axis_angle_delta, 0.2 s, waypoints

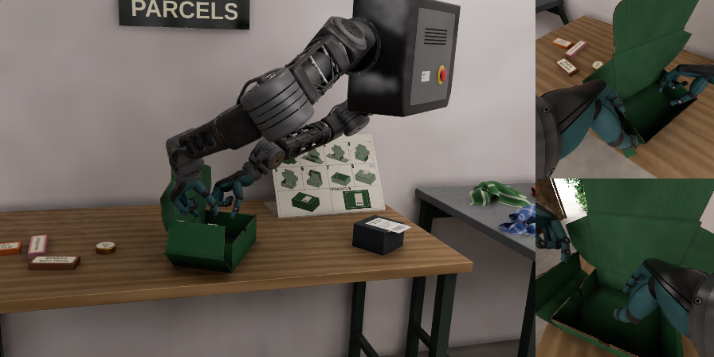R 405 205 119, -22 47 -86, 91 42 0, 21, tips 15 21 124, 16 72 125, 6 43 74, -10 40 66. L 342 354 177, -25 -53 -81, -94 -8 34, 36, tips 15 -11 124, 15 -79 125, 6 -44 74, -10 -41 65. Base. Camera -553 1281 597, 58 -78 -25, -80 -60 3

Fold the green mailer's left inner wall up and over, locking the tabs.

right position: 0.6 0.9 -1.7; rotation: 0.68 0.39 -0.62 3.2; gripper: 1.0; thumb: 0.0 -0.1 0.0; index: 0.0 0.1 0.0; middle: 0.0 0.1 0.0; ring: 0.1 0.0 0.0
left position: -0.2 1.4 -0.2; rotation: -0.21 -0.47 -0.86 15.8; gripper: 3.8; thumb: 0.0 0.0 0.0; index: 0.0 -0.5 0.0; middle: 0.1 0.0 0.1; ring: 0.0 0.0 0.0
base: 0.0 0.0 0.0
